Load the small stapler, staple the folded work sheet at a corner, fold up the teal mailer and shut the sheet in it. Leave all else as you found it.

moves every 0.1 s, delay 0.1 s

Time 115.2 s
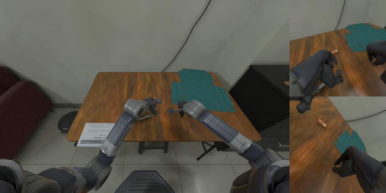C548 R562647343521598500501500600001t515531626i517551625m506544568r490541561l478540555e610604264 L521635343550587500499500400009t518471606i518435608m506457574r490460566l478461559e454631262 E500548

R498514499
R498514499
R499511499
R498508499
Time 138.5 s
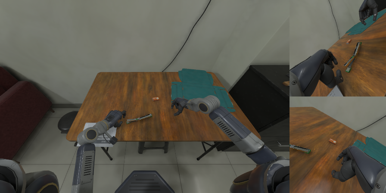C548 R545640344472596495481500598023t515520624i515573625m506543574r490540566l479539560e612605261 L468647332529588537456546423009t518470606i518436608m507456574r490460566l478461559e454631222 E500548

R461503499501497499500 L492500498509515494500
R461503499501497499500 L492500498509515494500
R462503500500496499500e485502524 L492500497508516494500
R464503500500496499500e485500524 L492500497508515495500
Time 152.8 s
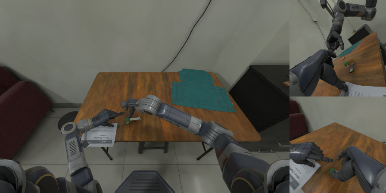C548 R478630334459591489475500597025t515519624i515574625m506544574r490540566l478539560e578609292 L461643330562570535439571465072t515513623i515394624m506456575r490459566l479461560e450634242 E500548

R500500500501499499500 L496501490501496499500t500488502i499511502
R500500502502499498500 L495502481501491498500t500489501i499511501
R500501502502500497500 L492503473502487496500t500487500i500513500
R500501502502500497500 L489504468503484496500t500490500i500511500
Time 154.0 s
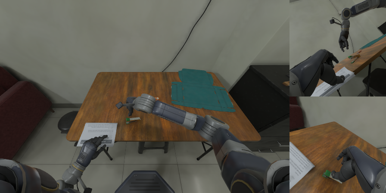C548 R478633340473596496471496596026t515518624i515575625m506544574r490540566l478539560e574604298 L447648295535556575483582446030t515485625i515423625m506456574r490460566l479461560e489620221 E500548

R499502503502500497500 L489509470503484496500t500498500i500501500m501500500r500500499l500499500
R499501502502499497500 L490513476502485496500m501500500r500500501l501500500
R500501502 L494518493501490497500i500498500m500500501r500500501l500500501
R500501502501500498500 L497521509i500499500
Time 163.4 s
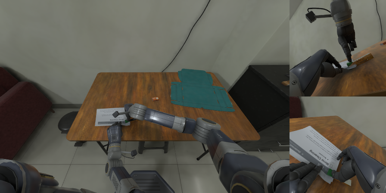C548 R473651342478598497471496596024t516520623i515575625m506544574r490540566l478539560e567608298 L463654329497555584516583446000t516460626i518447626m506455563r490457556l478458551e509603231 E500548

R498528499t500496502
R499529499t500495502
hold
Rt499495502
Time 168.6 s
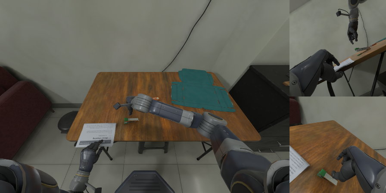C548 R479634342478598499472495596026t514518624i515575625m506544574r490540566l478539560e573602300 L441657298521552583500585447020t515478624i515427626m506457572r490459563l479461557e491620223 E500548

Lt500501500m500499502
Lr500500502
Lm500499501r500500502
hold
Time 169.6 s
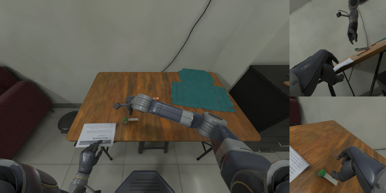C548 R479634342478598499472495596026t514518624i515575625m506544574r490540566l478539560e573602300 L441657294521552583500585447025t515481624i515425625m506456574r490460566l479461559e491620223 E500548

L500478483496500500500
L500465492494500500500
L500455500492500500500e515486497
L500452503492500500500e513488498
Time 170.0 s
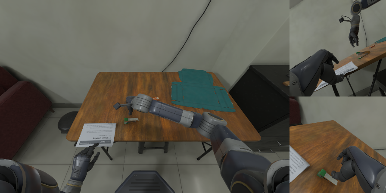C548 R479634342478598499472495596026t514518624i515575625m506544574r490540566l478539560e573602300 L441646289521558579500581441025t515481624i515425625m506456574r490460566l479461559e496616221 E500548

L500454504492500500500e509491497
L500461503493500500500
L500470502495500500500
L500483501
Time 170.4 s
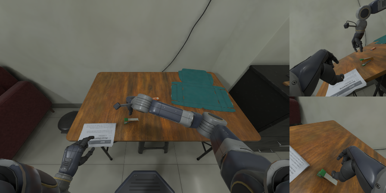C548 R479634342478598499472495596026t514518624i515575625m506544574r490540566l478539560e573602300 L441626290521568570500572431025t515481624i515425625m506456574r490460566l479461559e500611219 E500548

hold
L500499499
hold
R500498499 L500499499
R500489499 L500495499
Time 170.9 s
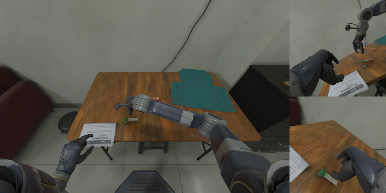C548 R479634342478598499472495596026t514518624i515575625m506544574r490540566l478539560e573602300 L441625290521568570500572431025t515481624i515425625m506456574r490460566l479461559e500611219 E500548

R500479499 L500491499
R500473499 L500488499
R500470499 L500487499
R500472499e498485510 L500488499
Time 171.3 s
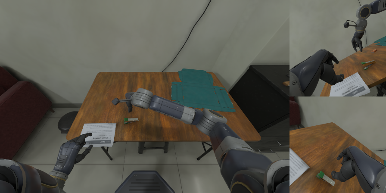C548 R479623342478598499472495596026t514518624i515575625m506544574r490540566l478539560e571598303 L441620290521568570500572431025t515481624i515425625m506456574r490460566l479461559e500611219 E500548

R500478499e498486509 L500490499
R500487499 L500494499
hold
hold
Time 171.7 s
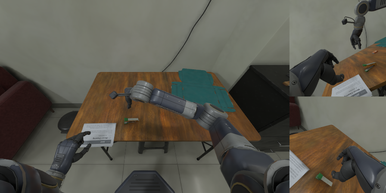C548 R479617342478598499472495596026t514518624i515575625m506544574r490540566l478539560e571594305 L441617290521568570500572431025t515481624i515425625m506456574r490460566l479461559e499612219 E500548

hold
Le501501505
Le502502512
hold
hold
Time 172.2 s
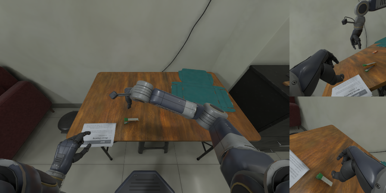C548 R479617342478598499472495596026t514518624i515575625m506544574r490540566l478539560e571594305 L441617290521568571500572431025t515481624i515425625m506456574r490460566l479461559e500612222 E500548

hold
hold
B500497500
B502490500
B504482500
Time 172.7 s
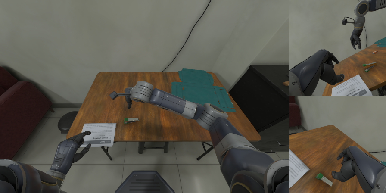C548 R479617342479598499472495596026t514518624i515575625m506544574r490540566l478539560e572594305 L441617290521568571500572431025t515481624i515425625m506456574r490460566l479461559e500612222 E500548

B505473500
B506464500
B508457500
B509451500
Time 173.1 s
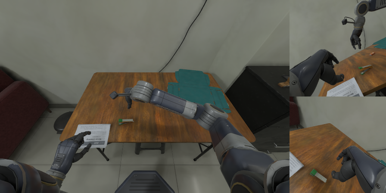C548 R479617342479598499472495596026t514518624i515575625m506544574r490540566l478539560e575594306 L441617291521568570500572431025t515481624i515425625m506456574r490460566l479461559e504612223 E500548

B510446500
B511441500
B512437500
B512435500
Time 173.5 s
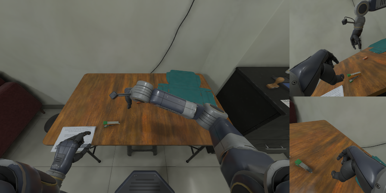C548 R479617342479598499472495596026t514518624i515575625m506544574r490540566l478539560e572594305 L441617290521568571500572431025t515481624i515425625m506456574r490460566l479461559e501612223 E500548

B512434500
B512433500
B512434500
B512436500
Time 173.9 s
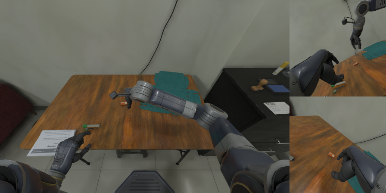C548 R479617342478598499472495596026t514518624i515575625m506544574r490540566l478539560e575594306 L441617290521568571500572431025t515481624i515425625m506456574r490460566l479461559e504612223 E500548

B511439500
B510444501
B509449500
B508455500
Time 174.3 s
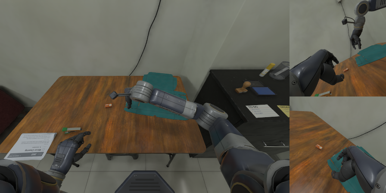C548 R478617342478598499472495596026t514518624i515575625m506544574r490540566l478539560e573594306 L441617290521568570500572431025t515481624i515425625m506456574r490460566l479461559e502612223 E500548

B507462500
B506470500
B504478500
B503486500
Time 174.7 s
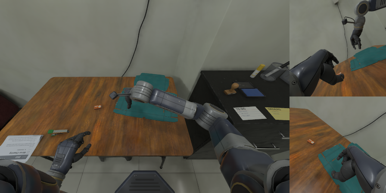C548 R478617342478598499472495596026t514518624i515575625m506544574r490540566l478539560e571594305 L440617290521568570500572431025t515481624i515425625m506456574r490460566l479461559e500612222 E500548

hold
hold
hold
hold
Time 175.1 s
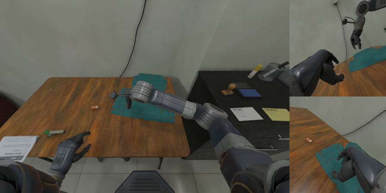C548 R478617342478598499472495596026t514518624i515575625m506544574r490540566l478539560e571594305 L441617290521568571500572431025t515481624i515425625m506456574r490460566l479461559e500612222 E500548

hold
hold
R500501499 L500502499
R499507499e500508500 L500507499e500508500
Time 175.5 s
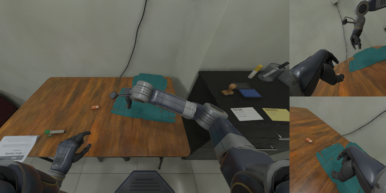C548 R479617342478598499472495596026t514518624i515575625m506544574r490540566l478539560e571594305 L441617290521568570500572431025t515481624i515425625m506456574r490460566l479461559e500612222 E500548

R500515499e500516500 L500515499e500517500
R500522499e500522500 L500521499e500521500
R500525499e501524498 L500526499e500520499
R500524499e501523498 L500525499e500520499
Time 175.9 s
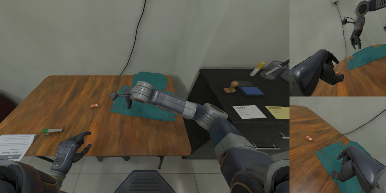C548 R479618342478598499472495596026t514518624i515575625m506544574r490540566l478539560e571595305 L441618290521568570500572431025t515481624i515425625m506456574r490460566l479461559e500612222 E500548

R500520499e500521500 L500521499e500520500
R500518499e500520500 L500519499e500520500
R500518499e500519500 L500518499e500520500
R500518500e500519500 L500518499e500520500
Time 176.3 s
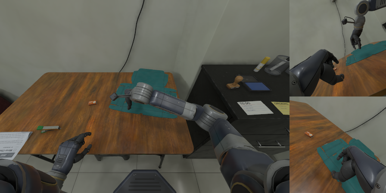C548 R479619342478598499472495596026t514518624i515575625m506544574r490540566l478539560e571597305 L441619290521568571500572431025t515481624i515425625m506456574r490460566l479461559e500613222 E500548

R500515500e500517502 L500515499e499520500
R500507499e500511503 L500507499e499516501
hold
hold
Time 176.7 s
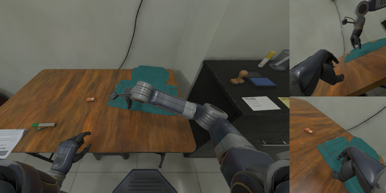C548 R479617342478598499472495596026t514518624i515575625m506544574r490540566l478539560e571594305 L441617290521568570500572431025t515481624i515425625m506456574r490460566l479461559e500612223 E500548

hold
R500501499
hold
R507494498
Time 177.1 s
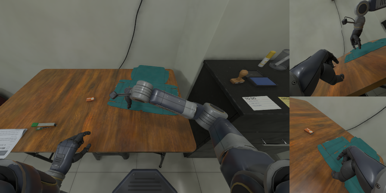C548 R479617342478598499472495596026t514518624i515575625m506544574r490540566l478539560e571594305 L441617290521568571500572431025t515481624i515425625m506456574r490460566l479461559e500613223 E500548

R516485497501501500500
R529483496502501499500
R541487495502502499500e531500489
R547489495502502499500e537501484
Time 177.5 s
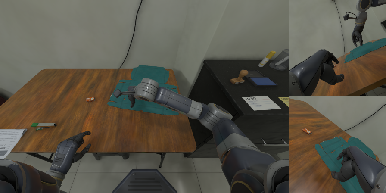C548 R488612341479598501473493596026t514518624i515575625m506544574r490540566l478539560e580594303 L441617290521568570500572431025t515481624i515425625m506456574r490460566l479461559e500613223 E500548

R548490494502502498500e536502481
R548490494e535503478
R548490494501502498500e534503476
R548490495502502498500e532502473
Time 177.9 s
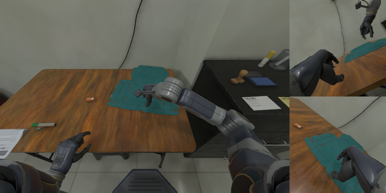C548 R510607339481598504476491597026t514518624i515575625m506544574r490540566l478539560e596595293 L441617290521568570500572431025t515481624i515425625m506456574r490460566l479461559e500613223 E500548

R547490495502502498500e532503470
R547490494502502498500e528502469
R547490494502502498500e526502467
R548490494502502498500e523502465
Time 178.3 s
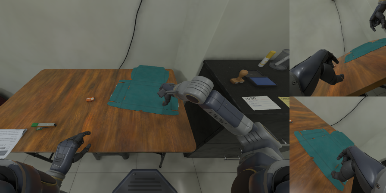C548 R528603337483598508479488597026t514518624i515575625m506544574r490540566l478539560e606596282 L441617290521568570500572431025t515481624i515425625m506456574r490460566l479461559e500613223 E500548

R548489495502502499500e520502463
R547489495502502499500e517501464
R547490494502502498500
R546490494501502498500
